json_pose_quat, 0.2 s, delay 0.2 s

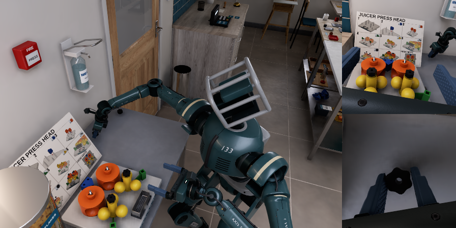R 427 -631 43, 28 -23 -93, -58 -82 3, 35. L 400 -3 301, 48 -87 -7, -87 -48 -7, 110. Base. Camera 741 500 1078, -47 -63 -62, -82 57 4
{"right": {"position": [0.427, -0.631, 0.043], "rotation": [0.068, 0.937, -0.295, 0.172], "gripper": 0.035}, "left": {"position": [0.400, -0.003, 0.301], "rotation": [0.324, 0.616, -0.394, 0.600], "gripper": 0.110}, "base": [0.000, 0.000, 0.000]}

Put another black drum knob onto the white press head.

{"right": {"position": [0.429, -0.631, 0.086], "rotation": [0.068, 0.938, -0.295, 0.171], "gripper": 0.000}}
